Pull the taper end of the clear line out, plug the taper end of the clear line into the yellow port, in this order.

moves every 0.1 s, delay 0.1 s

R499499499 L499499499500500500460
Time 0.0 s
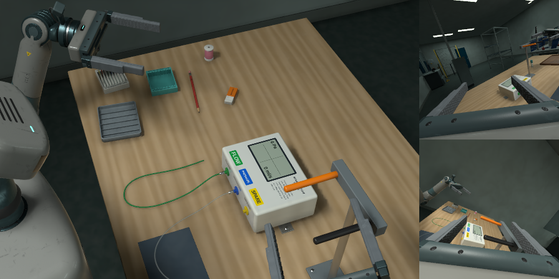C548 R539682375491508599593466511128e530735249 L466698502598508480479513403128e369766486

L501501497500500501460
L504503493499499504460
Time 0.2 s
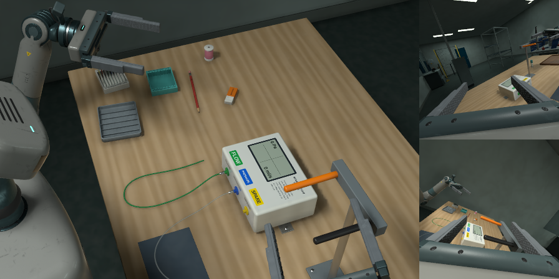C548 R539682375491508599593466511128e530735249 L466698502598508480479513403111e369766486

L510507488499498509460
L516511483498497515460
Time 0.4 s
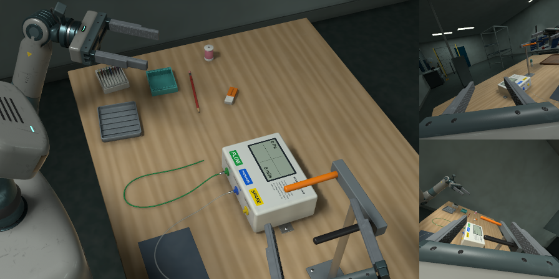C548 R539682375491508599593466511128e530735248 L467699501597510480479512403073e369766487

L523514483497496519474
L528515489496495521500
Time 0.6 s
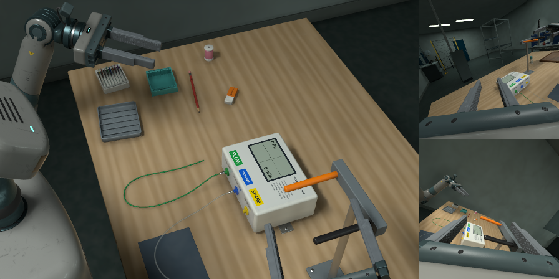C548 R539682375491508599593466511128e530735248 L470701498596519482480509403034e367762490

L533514492496494522500
L536513492497494523500e517443546
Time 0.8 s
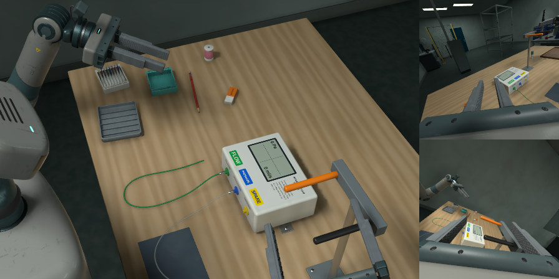C548 R539682375491508599593466511128e530735248 L476704496594531484482504402032e366755496

L537511488497493522500e531443544
L536510484497493520500e545452537
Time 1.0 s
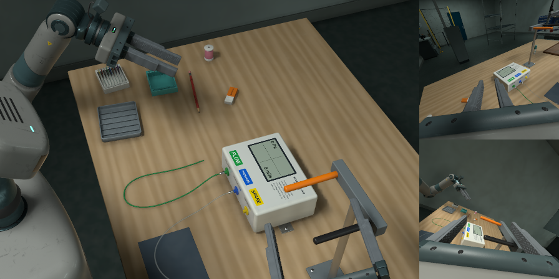C548 R539682375491508599593466511128e530735248 L482706494589544486485500401032e368746504

L536509479498492518500e565467527
L538509471498492518500e583475519
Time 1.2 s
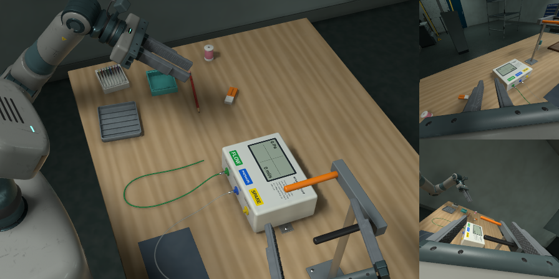C548 R540682375491508599593466511128e530735248 L489708491584554489489496401032e375737511

L540510462498491519500e594475513
L539512454498491519500e589464510
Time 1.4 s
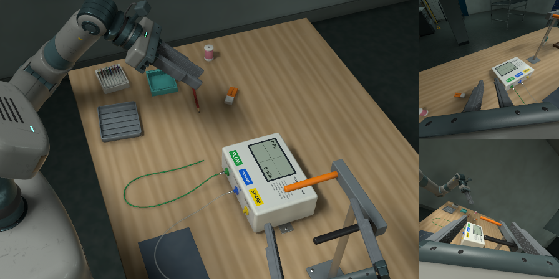C548 R539682375491508599593466511128e530735248 L495710486578563492495494400032e388732514

L535515448499490518500e579453508
L528518445500490517500e571448504
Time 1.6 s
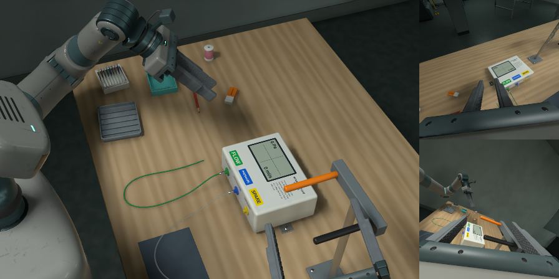C548 R540682375491508599593466511128e529735248 L503713478570571496501493400032e404727516

L522522442500490516500e566448499
L515527442500490516500e564451492
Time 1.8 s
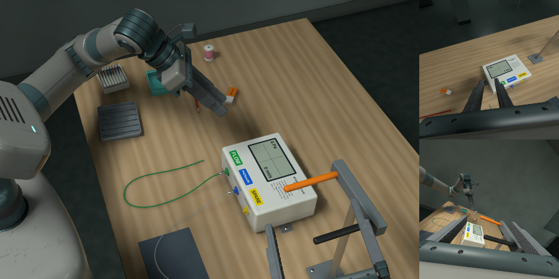C548 R540682375491508599593466511128e530735248 L508716469563578500508494401032e417718517

L509532442500489516500e563452486
L502538445500488515500e559456481
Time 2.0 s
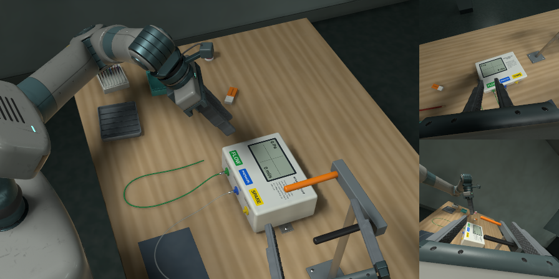C548 R540682375491508599593466511128e529735248 L510721458555584504515495401032e429709516

L496542449501487514500e555460478
L491545460501488512500e542469481
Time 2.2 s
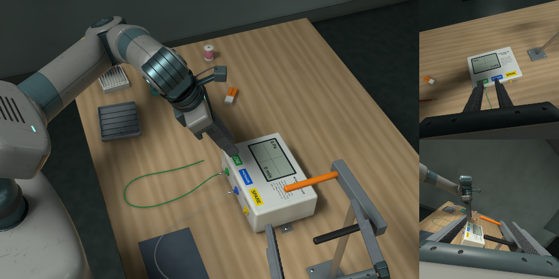C548 R540682375491508599593466511128e529735248 L511728449546588509523497403032e440701513

L489544471501490510500e531477484
L492536485500494507500e516492491
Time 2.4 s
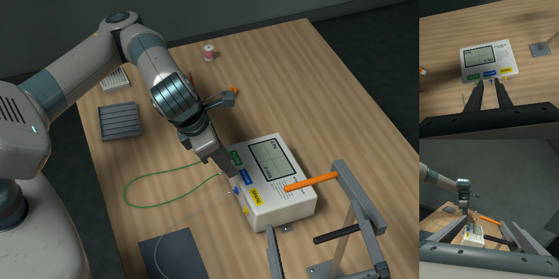C548 R540682375491508599593466511128e529735248 L510736442539591513530501405032e448695509

L496525493e507502495
R498499501 L498513498
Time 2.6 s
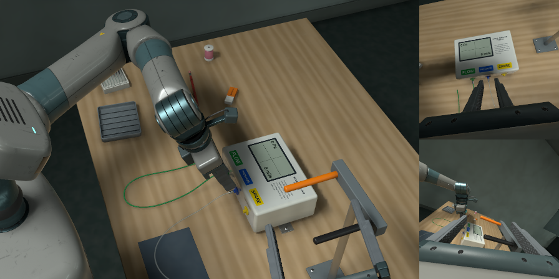C548 R540682375491508599593466511128e530735248 L509742439535592515534502406032e452692507

hold
hold
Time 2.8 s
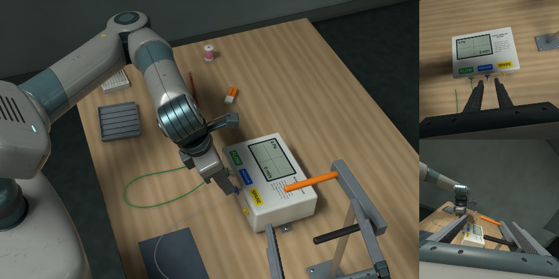C548 R540682375491508599593466511128e530735248 L509745439534593514534502406032e453693506

hold
L499499500
hold
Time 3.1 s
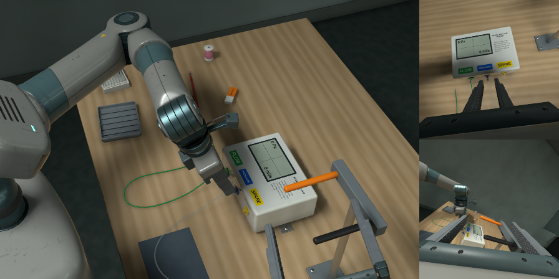C548 R540682375491508599593466511128e529735249 L509745439534593514534502406032e452694507

hold
hold
hold
L498499500
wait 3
L498502501499500503500
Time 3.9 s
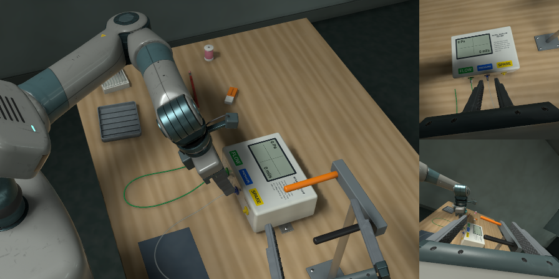C548 R540682375491508599593466511128e529735249 L508745439535593514534502406032e452694507

L498506502497500507500
L499512503495499513500
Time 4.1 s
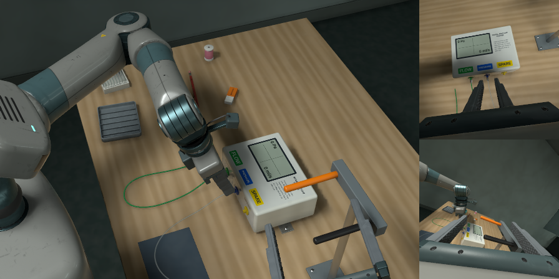C548 R540682375491508599593466511128e529735248 L508745439533594514534502406032e452694507

L499516503494499517500
L499518503493499519500
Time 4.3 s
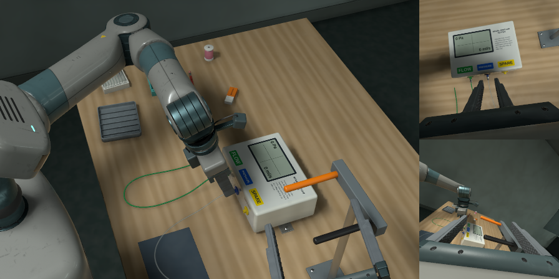C548 R540682375491508599593466511128e529735248 L508747440525596511534502406032e452695507

L499518503493500519500
L499516503494500516500
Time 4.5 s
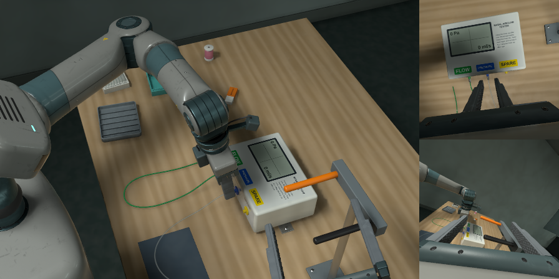C548 R540682375491508599593466511128e529735248 L508751440513599507534502406032e453696506

L499514502495500512500
L499511502
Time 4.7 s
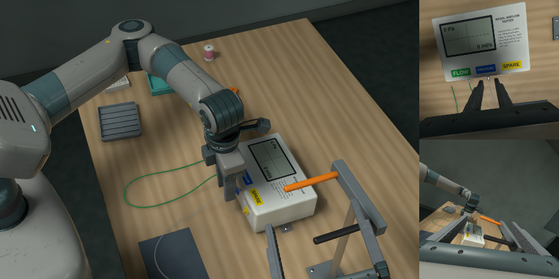C548 R540682375491508599593466511128e529735248 L509754441503600503534502406032e454698505

L499508501
hold
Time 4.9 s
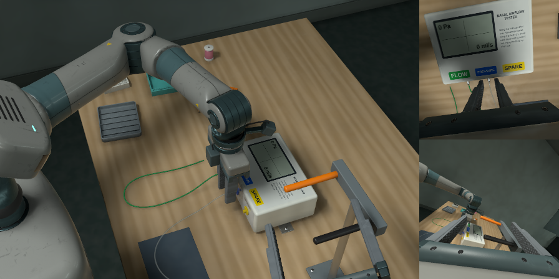C548 R540682375491508599593466511128e529735248 L509756441500600501534502406032e455699504

hold
hold
